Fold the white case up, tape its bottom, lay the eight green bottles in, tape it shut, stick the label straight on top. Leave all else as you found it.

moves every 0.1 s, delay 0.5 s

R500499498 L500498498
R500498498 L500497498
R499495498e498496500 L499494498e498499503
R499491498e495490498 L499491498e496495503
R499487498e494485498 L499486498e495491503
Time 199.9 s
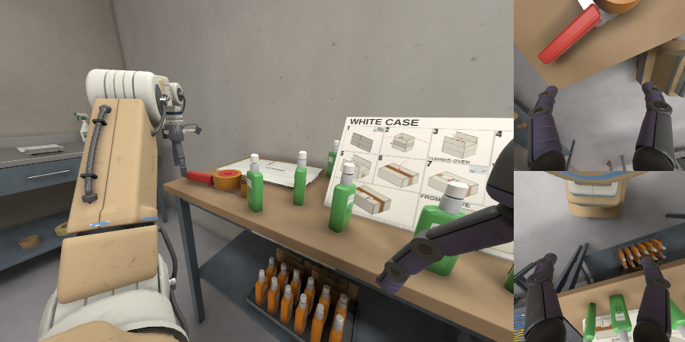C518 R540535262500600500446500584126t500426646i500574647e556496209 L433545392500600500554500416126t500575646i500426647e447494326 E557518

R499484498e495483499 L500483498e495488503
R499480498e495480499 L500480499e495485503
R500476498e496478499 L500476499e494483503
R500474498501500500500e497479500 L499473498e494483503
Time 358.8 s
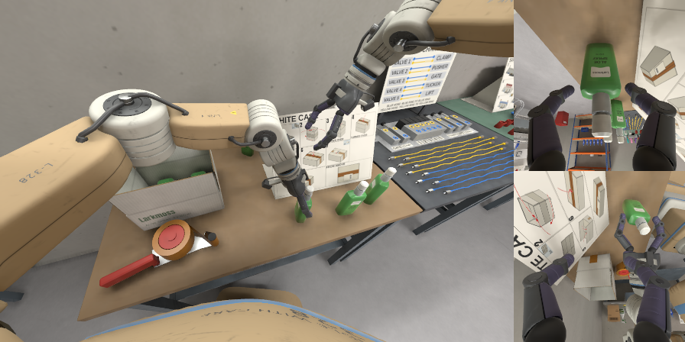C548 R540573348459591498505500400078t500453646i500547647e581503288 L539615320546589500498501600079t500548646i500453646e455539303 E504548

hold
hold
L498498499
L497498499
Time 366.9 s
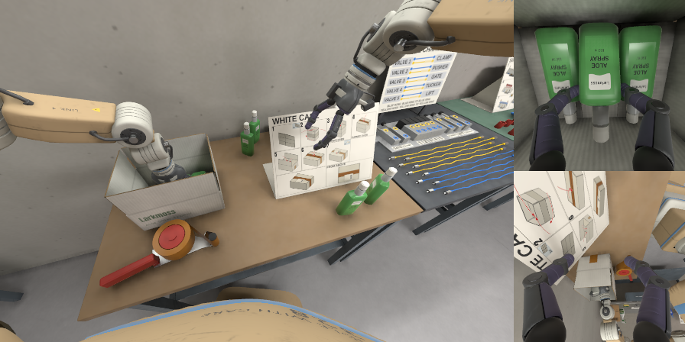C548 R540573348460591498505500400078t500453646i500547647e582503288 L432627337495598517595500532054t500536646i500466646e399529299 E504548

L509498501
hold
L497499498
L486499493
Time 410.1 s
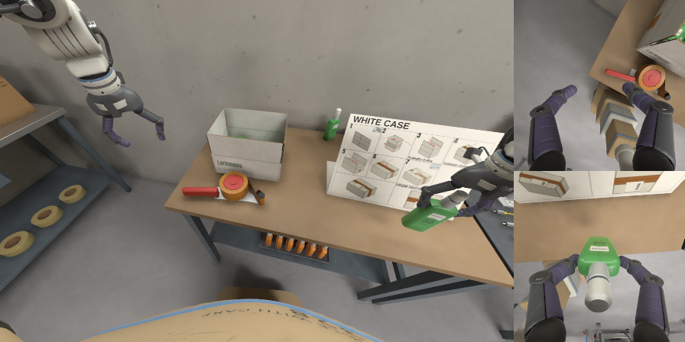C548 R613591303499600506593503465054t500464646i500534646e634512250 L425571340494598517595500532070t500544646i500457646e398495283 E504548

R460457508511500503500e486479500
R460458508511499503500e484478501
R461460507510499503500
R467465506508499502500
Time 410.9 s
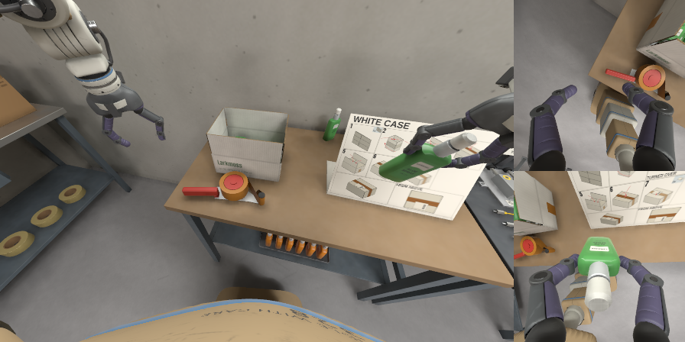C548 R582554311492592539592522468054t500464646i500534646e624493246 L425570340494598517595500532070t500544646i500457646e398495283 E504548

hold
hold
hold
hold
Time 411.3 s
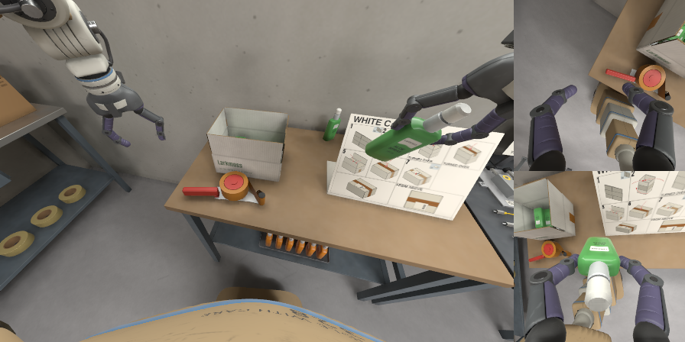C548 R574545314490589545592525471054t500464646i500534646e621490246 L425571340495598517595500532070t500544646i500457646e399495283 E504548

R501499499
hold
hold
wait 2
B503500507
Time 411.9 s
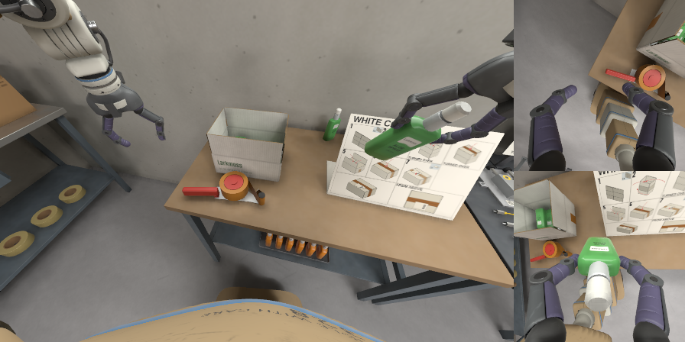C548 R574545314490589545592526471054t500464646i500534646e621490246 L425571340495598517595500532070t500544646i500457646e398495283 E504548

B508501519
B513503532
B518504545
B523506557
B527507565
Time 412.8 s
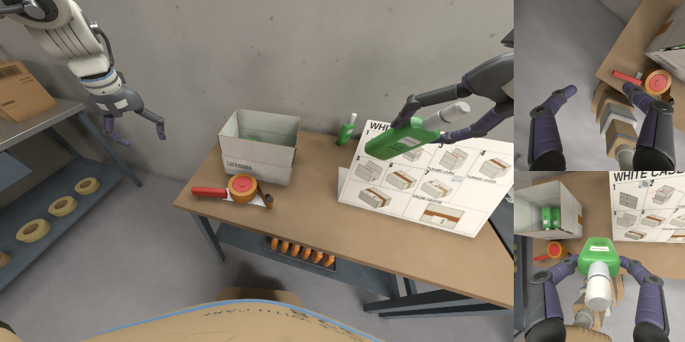C548 R574546314490589545592526471054t500464646i500534646e620490251 L425571340494598517595500532070t500544646i500457646e397495283 E504548

B529507572
B527506565
B524506558
R500498498 B519505547
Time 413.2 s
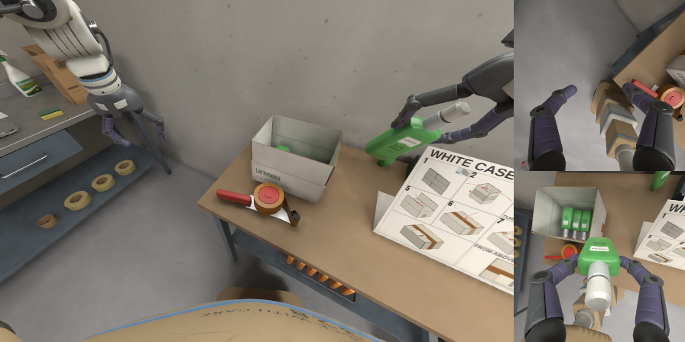C548 R574546314490589545592526471054t500464646i500534646e620490251 L425571340494598517595500532070t500544646i500457646e396495282 E504548

B514503534
B508501520
hold
hold
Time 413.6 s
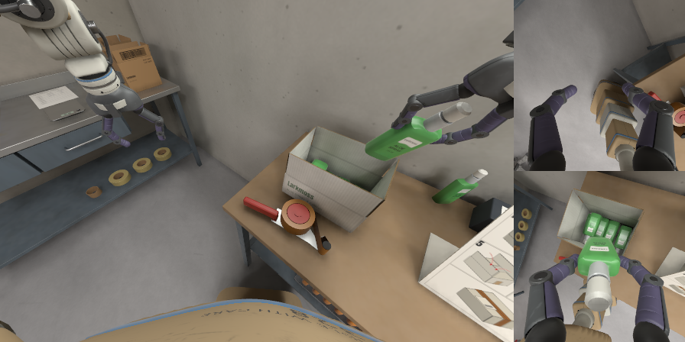C548 R574545313490589545592525471054t500464646i500534646e621490249 L425570339495598517595500532070t500544646i500457646e397495282 E504548

hold
hold
hold
hold
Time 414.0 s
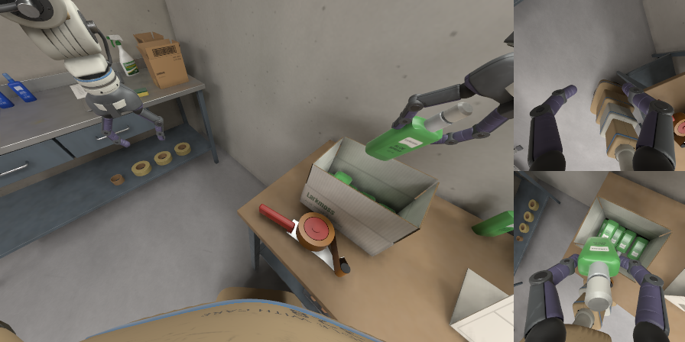C548 R574545313490589545592525471054t500464646i500534646e622490245 L425571339495598517595500532070t500544646i500457646e398495282 E504548

hold
hold
R505502500498505498500
R512507503496510496500
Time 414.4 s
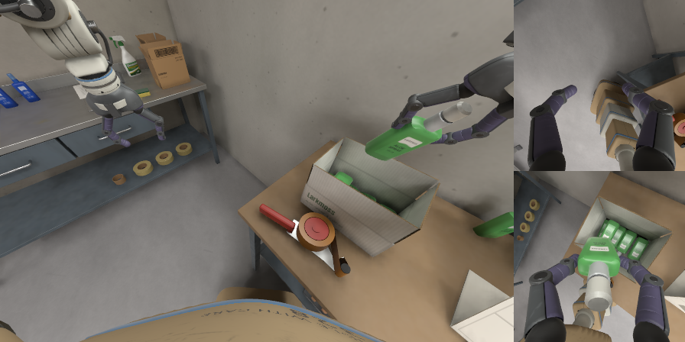C548 R574545314490589545592526471054t500464646i500534646e621490246 L425570340494598517595500532070t500544646i500457646e398495284 E504548

R517511505494515494500
R522514506493520492500e476485514
R524515506492521491500e473485516
R524514506493521491500e472488518
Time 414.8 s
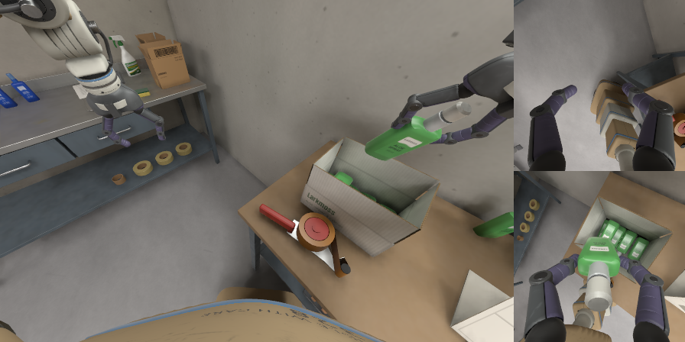C548 R574546314490589545592525470054t500464646i500534646e621489247 L425570340494598517595500532070t500544646i500457646e398495283 E504548

R520512505494518493500e474491517
R515508503495513495500e480495514
R509504501497507497500
hold
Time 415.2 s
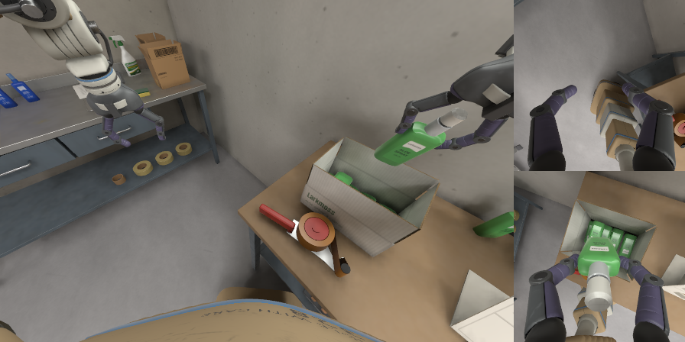C548 R583552316509593536584513447054t500464646i500534646e612485252 L425571340494598517595500532070t500544646i500457646e398495283 E504548

hold
hold
R502511498502500498500t500521495i500469491
R504525498503501497500t500520496i500472492
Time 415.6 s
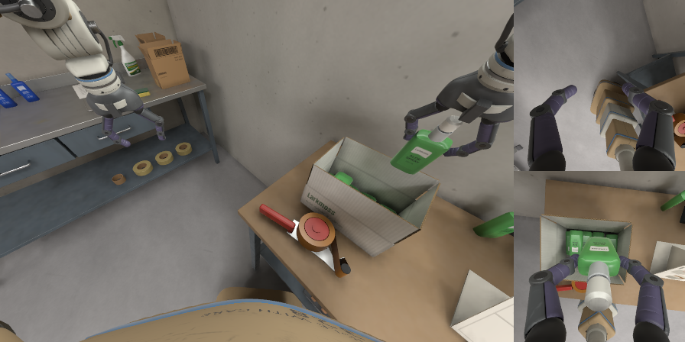C548 R591557318524594524570500429054t500464646i500534646e605482258 L425571340495598517595500532070t500544646i500457646e399495283 E504548

R506537498t500519496i500473493
R507540498t500518496i500474493
R508543499t500517496i500475493
R508542499i500476494e507520517
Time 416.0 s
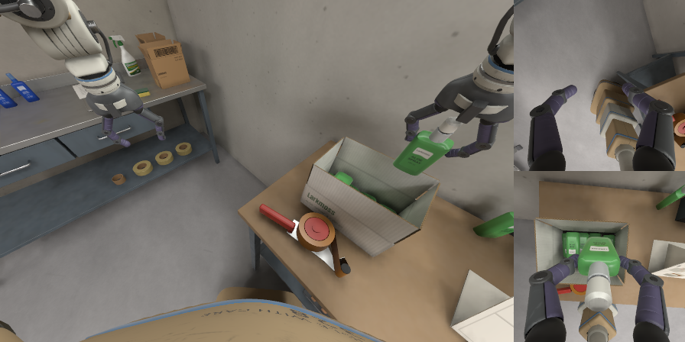C548 R591557318525594524570500428054t500464646i500534646e605483258 L425570340495598517595500532070t500544646i500457646e398495283 E504548

R507542500t500517497e505520517
R506540501t500516497e508526518
R506538502i500477494e510530518
R506532503e507527515
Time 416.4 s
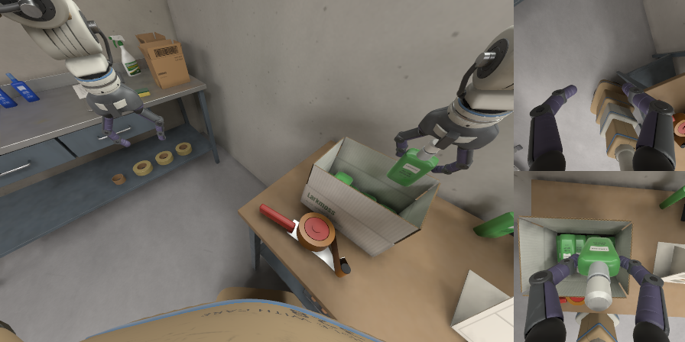C548 R594573318527593525569500428054t500464646i500534646e610491264 L425570340495598517595500532070t500544646i500457646e398495283 E504548

R505527503e506525512
R504521503e506523509
R504514503
R503510502
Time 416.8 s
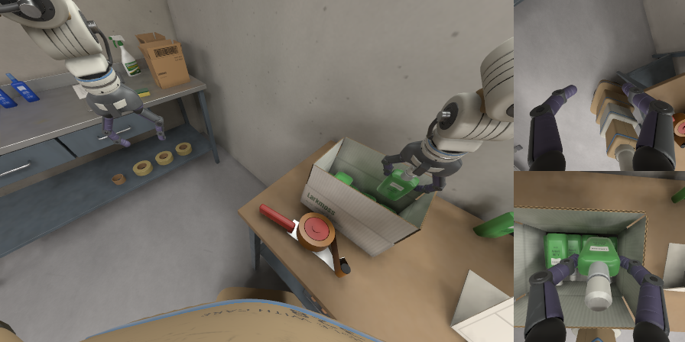C548 R597592319527593525569500428054t500464646i500534646e613501271 L425570340495598517595500532070t500544646i500457646e398495283 E504548

R496506495499500502500
R489505488497500504500
R485506485495500505500
R486509485494500506500
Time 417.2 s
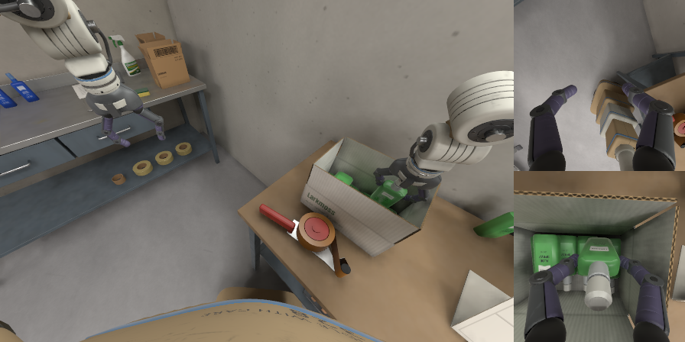C548 R599603321527593525569500428054t500464646i500534646e615509275 L425570339495598517595500532070t500544646i500457646e398495283 E504548

R489510488495500506500
R492512492495500506500e505513502
R495514494495500505500e506518503
R498516496496500504500
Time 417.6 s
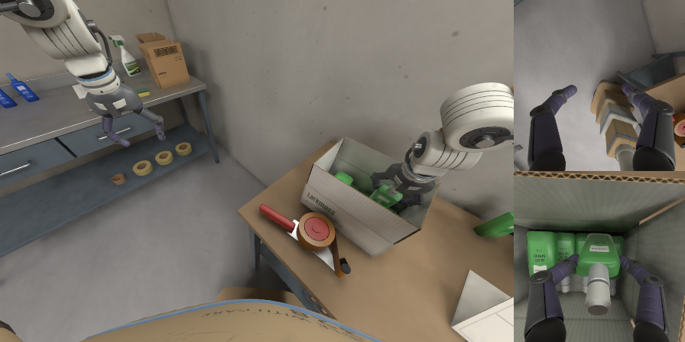C548 R597606319524594523569500428054t500464646i500534646e616511276 L425570339495598517595500532070t500544646i500457646e398495283 E504548

R499517498497500503500
R499517498e501517505
R498519497e502521505
R497519496
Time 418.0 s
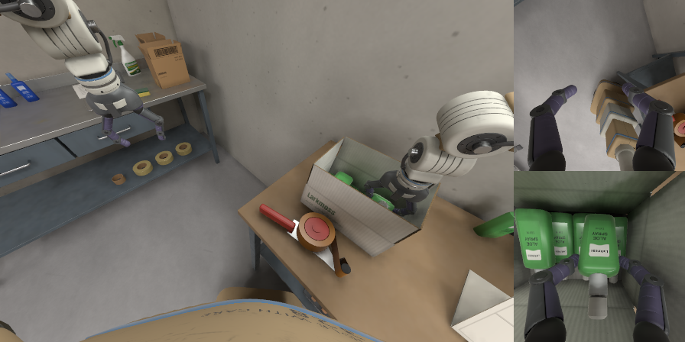C548 R593611315516598515569500428054t500464646i500534646e618516276 L425570340495598517595500532070t500544646i500457646e398495283 E504548

R497514496
R498508497
R498504498
hold
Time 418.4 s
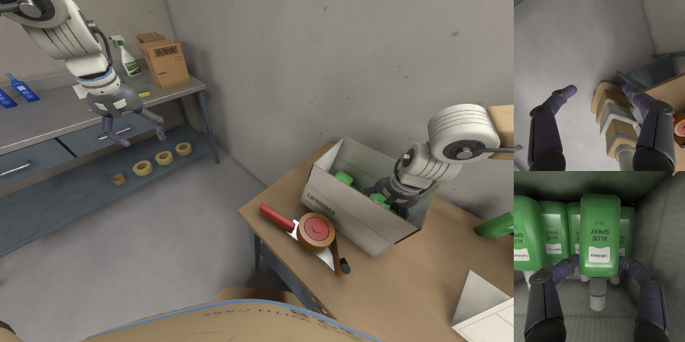C548 R592619314513598512569500428054t500464646i500534646e619523278 L425570339495598517595500532070t500544646i500457646e398495283 E504548

hold
hold
Rt500508499i500488498
Rt500499500i500499500
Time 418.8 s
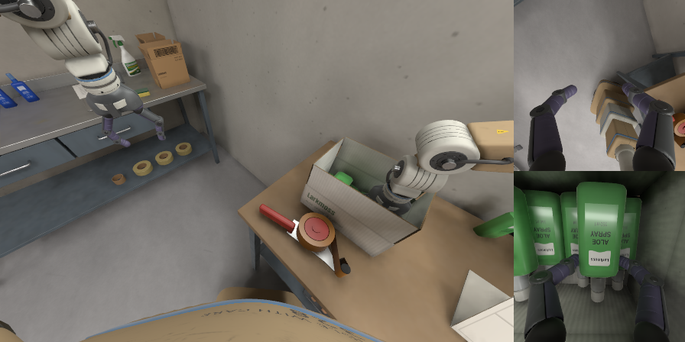C548 R591625313513598512569500428054t500464646i500535646e618526279 L425570339495598517595500532070t500544646i500457646e398495283 E504548

Rt500498500i500502500
Rt500496500i500504500
Rt500490500i500510500
Rt500490500i500511500
Rt500494500i500508500
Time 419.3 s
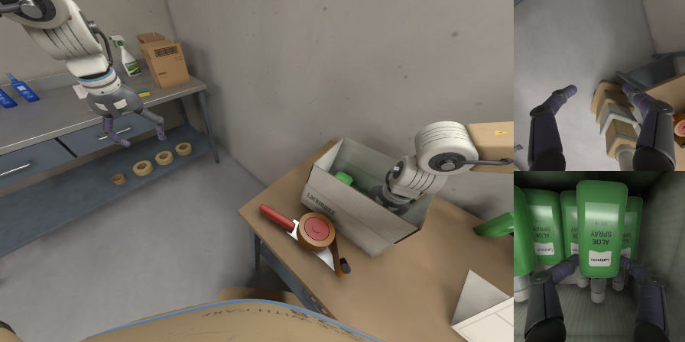C548 R591625313513598512569500428056t500463646i500536646e618527279 L425571340495598517595500532070t500544646i500457646e399495283 E504548

Ri500503500
hold
hold
hold
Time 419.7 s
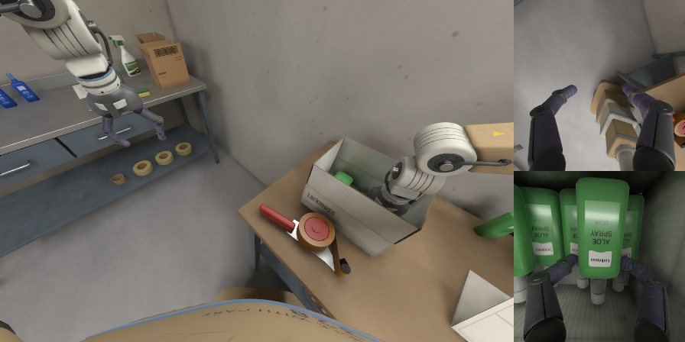C548 R591626313513598512569500428074t500454646i500544646e618527279 L425570339495598517595500532070t500544646i500457646e398495283 E504548

R500498499
R500495499
R500490499
R500481500
R500470502
R500459505
R499450507
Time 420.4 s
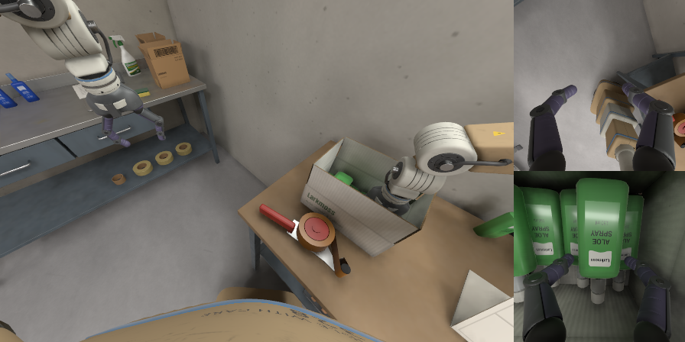C548 R591625313513598512569500428078t500452646i500547646e618526279 L425570339495598517595500532070t500544646i500457646e398495283 E504548

R498447507e492464492
R498446507e487461492
R498446508e484460490
R497446508e483464490
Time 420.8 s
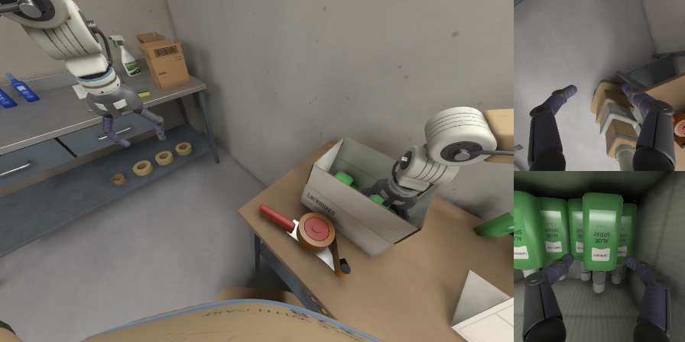C548 R591614314513598512569500428078t500452646i500547646e619520276 L425570339494598517595500532070t500544646i500457646e398495283 E504548

R506455506501507502500e490472487
R520469503503520506500e506486482
R533483499505530510500e520501479
R540490497505534511500
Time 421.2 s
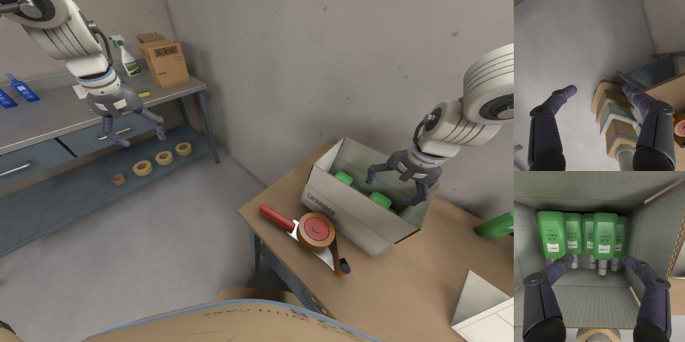C548 R590591318513598512569500428078t500452646i500547646e615504272 L425570339494598517595500532070t500544646i500457646e398495283 E504548

R543493496505534511500
R545496494506534511500
R547499492506533510500
R550501491506534510500
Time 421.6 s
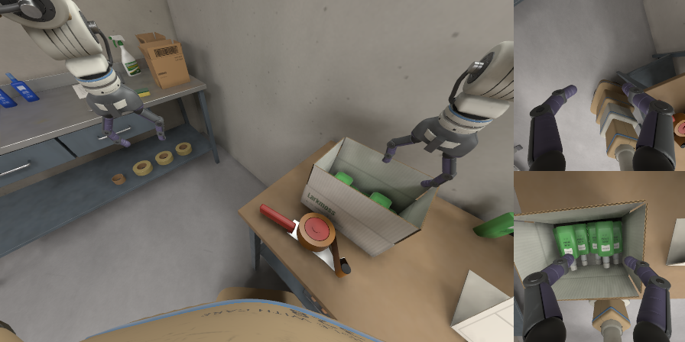C548 R597578320508599514549508413078t500452646i500547646e618498264 L425571340495598517595500532070t500544646i500457646e399495283 E504548

R552504490505535510500
R553506489505534510500
R554508487505533510500
R555510485506534510500
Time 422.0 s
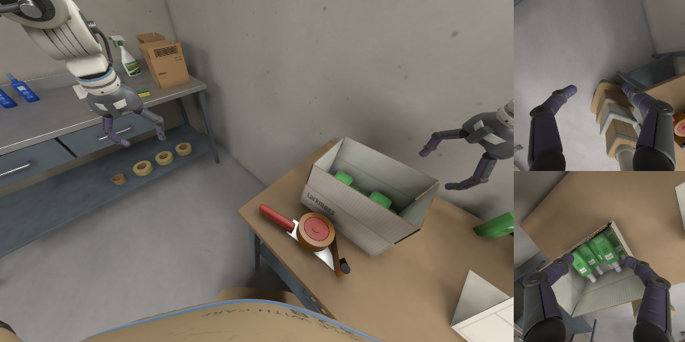C548 R616576318499598520500520402078t500452646i500547646e630505252 L425570340495598517595500532070t500544646i500457646e398495283 E504548

R554511484506534509500
R553511484505533509500
R554512483505534509500
R553513482505534509500
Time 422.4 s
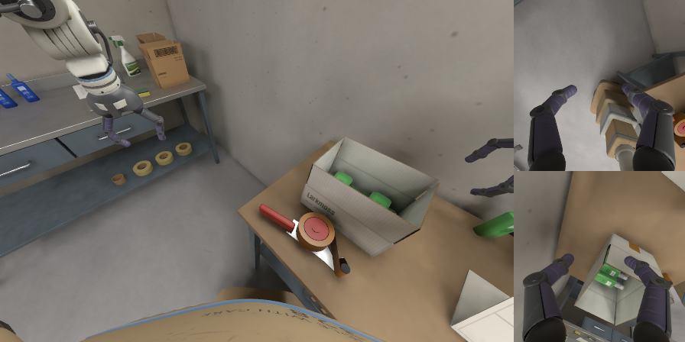C548 R638579314495596529450522416078t500452646i500547646e638516242 L425570340495598517595500532070t500544646i500457646e398495283 E504548

R552514480506534509500
R549513480506534509500
R542511482505531508500
R533508485504525507500
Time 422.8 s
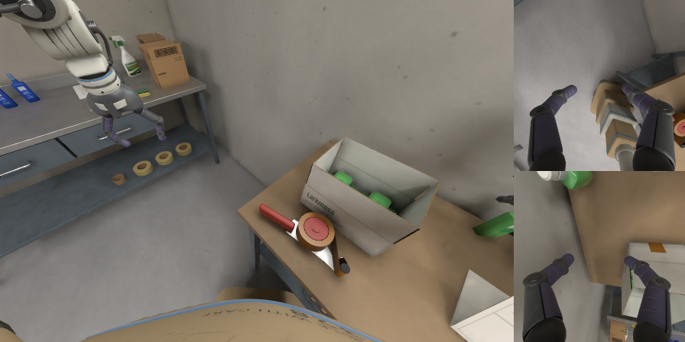C548 R661585308497593538414516452078t500452646i500547646e642526234 L425570340495598517595500532070t500544646i500457646e398495284 E504548

R521503491503516504500
R509499496501508501500
hold
hold
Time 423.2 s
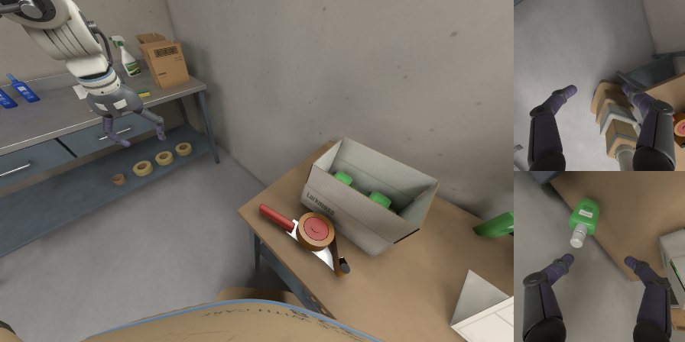C548 R682591301503589545400504498078t500452646i500547646e643531231 L425570340494598517595500532070t500544646i500457646e398495284 E504548

R498498499
hold
hold
hold
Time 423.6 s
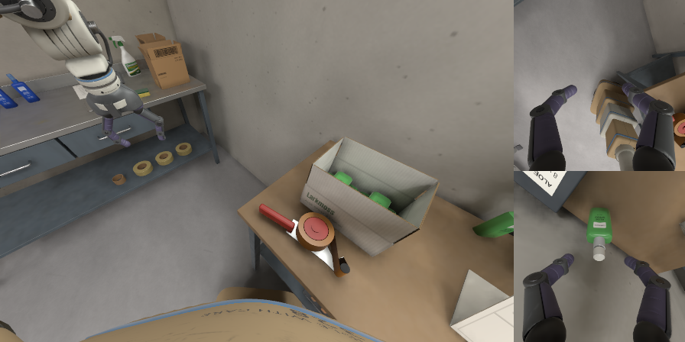C548 R688593298506588546401499514078t500452646i500547646e643531232 L425570340494598517595500532070t500544646i500457646e398495284 E504548

hold
R497497499
R497497500
R497497499
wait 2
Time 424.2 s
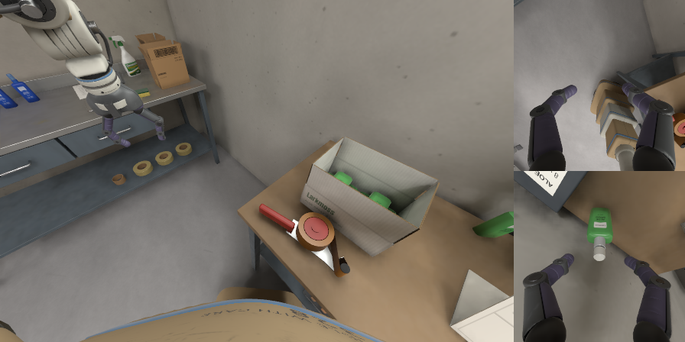C548 R688593299506588546401500514078t500452646i500547646e643532232 L425570340494598517595500532070t500544646i500457646e398495284 E504548

R499508499
R500518500
R501526503
R501531507
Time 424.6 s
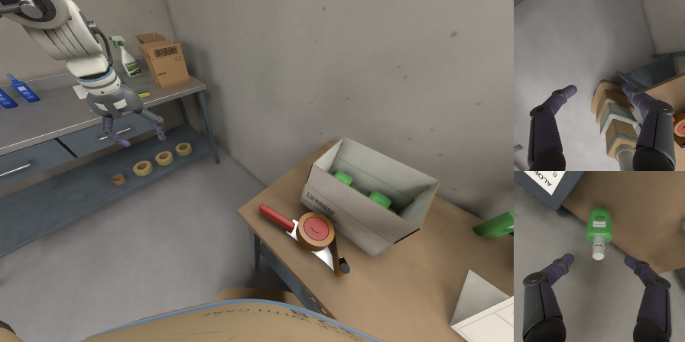C548 R687592299506588546401500513078t500452646i500547646e643532231 L425570340494598517595500532070t500544646i500457646e398495284 E504548

R500531508e499509510
R499528508e499510511
R499522506e499507510
R499515505e499504509
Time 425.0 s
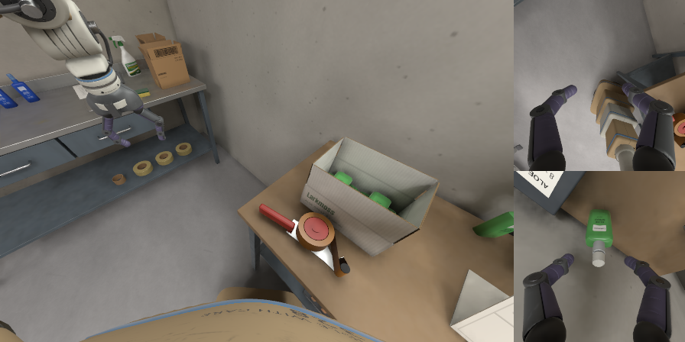C548 R688599300506589546401500514078t500452646i500547646e643534232 L425570340494598517595500532070t500544646i500457646e398495284 E504548

R499509502
R499504500
R499500500
hold
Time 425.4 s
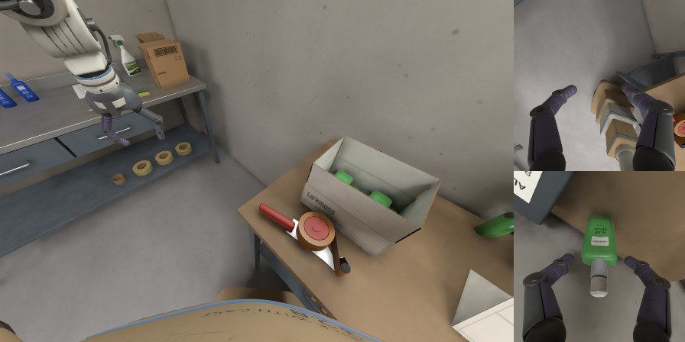C548 R688611303506589546401500513078t500452646i500547646e642536235 L425570340494598517595500532070t500544646i500457646e398495283 E504548

hold
hold
Rt500505500i500495500
hold
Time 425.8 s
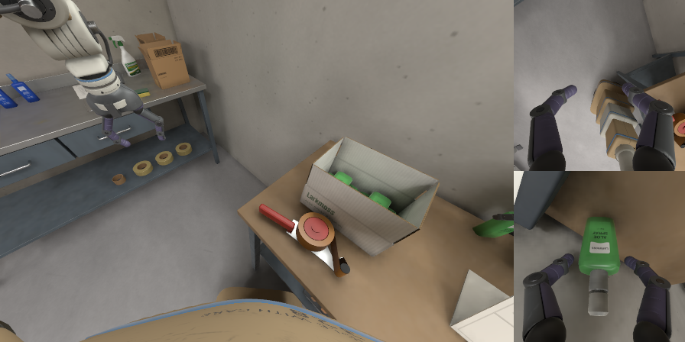C548 R688615304506588546401500513078t500452646i500547646e642538237 L425570340494598517595500532070t500544646i500457646e398495283 E504548

Rt500505500i500495500
Rt500504500i500495500
Rt500504500i500495500
Rt500505500i500495500
Rt500505500i500495500
Rt500505500i500495500
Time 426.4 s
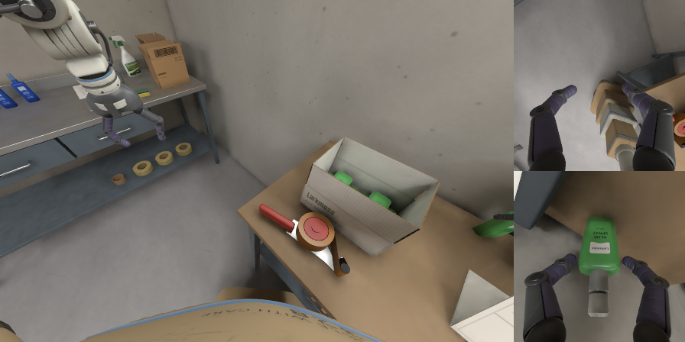C548 R688615305506588546401500513068t500458646i500542646e642538237 L425570340494598517595500532070t500544646i500457646e398495284 E504548

Rt500501500i500499500
Rt500508498i500488498
Rt500517496i500475494
Rt500523494i500466490
R498495499
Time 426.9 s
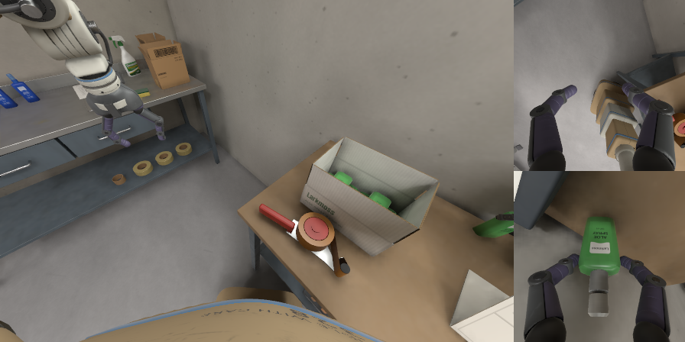C548 R688615305506588546401500514056t500464646i500536646e642538237 L425570340494598517595500532070t500544646i500457646e398495283 E504548

R498491498t500524494i500466490
R498482499
R499474499
R499465499
R498457499
R491456502500495499500
R479462508501485496500
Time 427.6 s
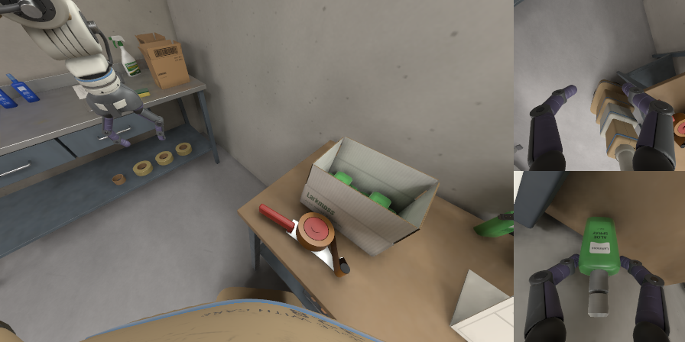C548 R688613304506588546401500514054t500465646i500535646e642537236 L425570340494598517595500532070t500544646i500457646e398495283 E504548

R469468513501478494500
R466471514501475493500
R465471514501475493500
R464473513501475493500
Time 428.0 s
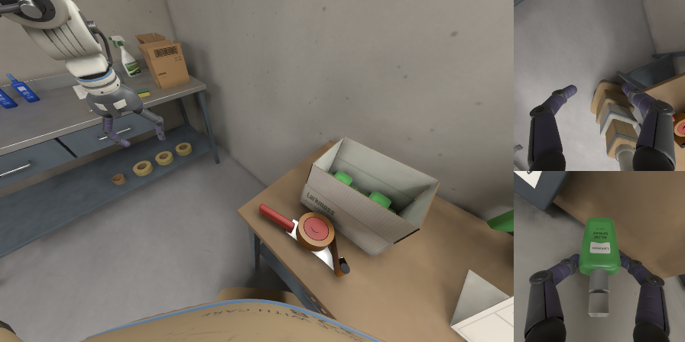C548 R688599304506588547401500513054t500465646i500535646e642532237 L425570340494598517595500532070t500544646i500457646e398495283 E504548

R463475512500475493500
R463476510500476493500
R462476511500475493500
R462477510500475493500
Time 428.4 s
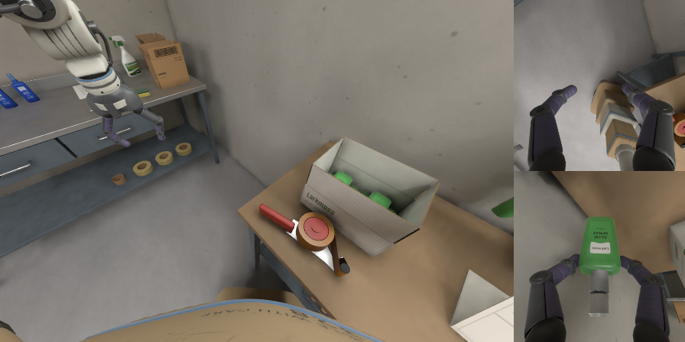C548 R677586310499587549402509482054t500465646i500535646e642529236 L425570340494598517595500532070t500544646i500457646e398495284 E504548

R461478509500476492500
R461480507499476492500
R460481507499476492500
R459482507499476491500
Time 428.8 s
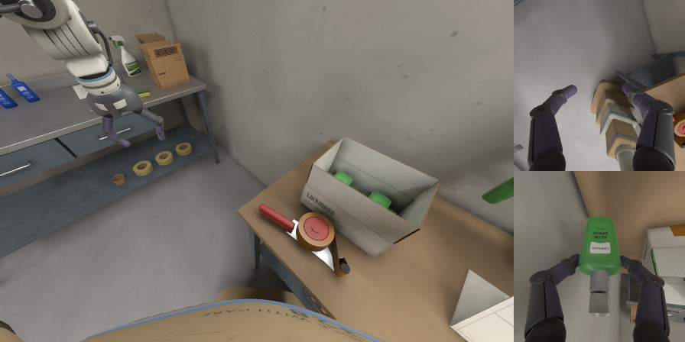C548 R662576315492588548416519450054t500465646i500535646e641525239 L425570340494598517595500532070t500544646i500457646e398495283 E504548

R459484506499476491500
R459485505498476491500
R458486504498476490500e484473514
R458487503498477490500e482473514
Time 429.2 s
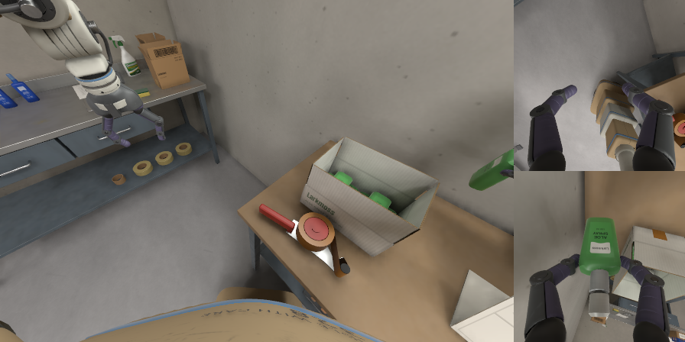C548 R646569320486590542441527424054t500465646i500535646e638517242 L425570340494598517595500532070t500544646i500457646e398495283 E504548

R457488502497478490500e481477516
R457490502497478490500e477476518
R457492501497477489500e474475517
R456493500496477489500e472476519
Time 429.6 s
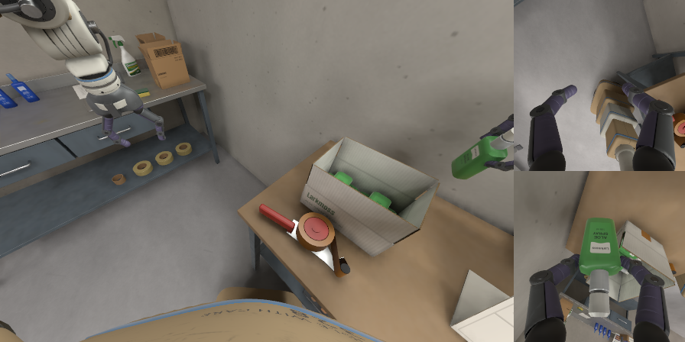C548 R629563322485592535476531408054t500465646i500535646e633508247 L425570340494598517595500532070t500544646i500457646e398495283 E504548

R455494499496478489500
R455497499495479488500
R455499497495478487500e459479520
R455500496494478487500e454479519
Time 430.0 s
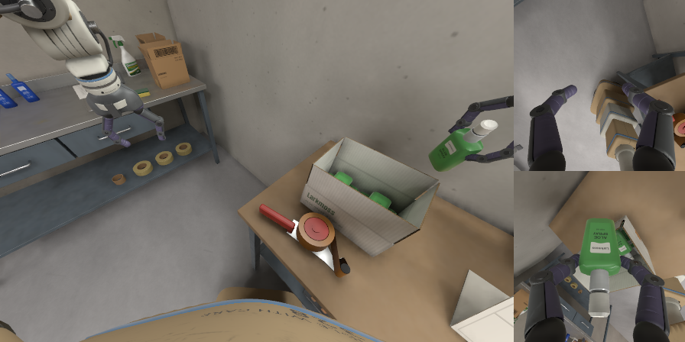C548 R612559324490596527512528405054t500465646i500535646e624497252 L425570340494598517595500532070t500544646i500457646e398495283 E504548

R460501495494482489500e459485517
R467502496495485491500
R479501497497490494500
R491500497
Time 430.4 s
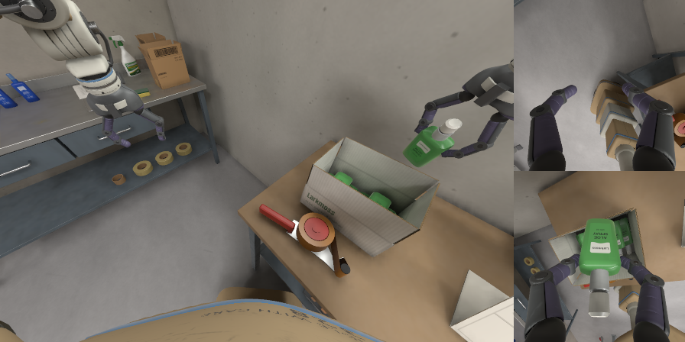C548 R593558324500598518546516413054t500465646i500535646e610489261 L425571340494598517595500532070t500544646i500457646e398495283 E504548

hold
hold
hold
hold
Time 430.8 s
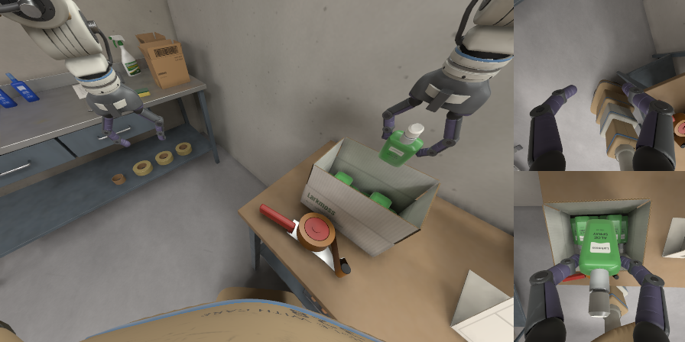C548 R578559322512599512568501426054t500465646i500535646e597484266 L425571339495598517595500532070t500544646i500457646e399495283 E504548

R501498499
R502499499
R502499498
hold
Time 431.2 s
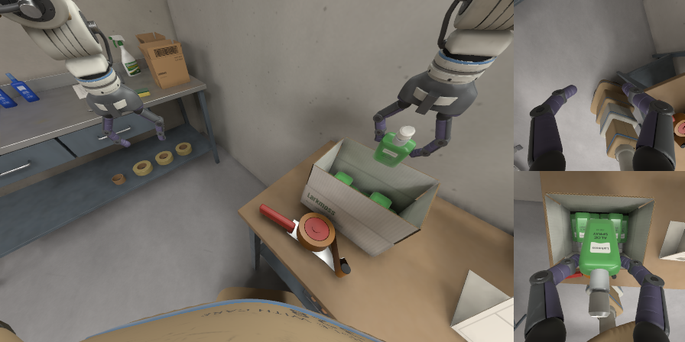C548 R577560322513598512569500427054t500465646i500535646e596484266 L425571339495598517595500532070t500544646i500457646e398495283 E504548

hold
hold
R504509504t500522494i500467490
R507521509t500520495i500470491
